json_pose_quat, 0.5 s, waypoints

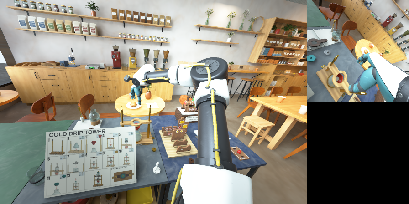R 515 -584 1110, -1 -1 -100, 91 -42 -1, 76, tips 15 1 125, 24 92 125, 6 93 125, -10 40 66, -21 39 59. Base. Head -57 23. Camera 84 -84 1416, 46 -77 -43, -84 -54 7
{"arm": {"position": [0.515, -0.584, 1.110], "rotation": [0.002, 0.841, 0.541, -0.010], "gripper": 0.076, "thumb": [0.015, 0.001, 0.125], "index": [0.024, 0.092, 0.125], "middle": [0.006, 0.093, 0.125], "ring": [-0.010, 0.040, 0.066], "little": [-0.021, 0.039, 0.059]}, "base": [0.000, 0.000, 0.000], "head": [-1.000, 0.398]}

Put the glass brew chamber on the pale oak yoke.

{"arm": {"position": [0.515, -0.583, 1.110], "rotation": [-0.002, 0.841, 0.541, -0.014], "gripper": 0.077, "thumb": [0.015, 0.000, 0.124], "index": [0.024, 0.093, 0.126], "middle": [0.007, 0.093, 0.125], "ring": [-0.010, 0.041, 0.066], "little": [-0.021, 0.039, 0.058]}, "base": [0.009, 0.004, 0.134], "head": [-0.998, 0.399]}
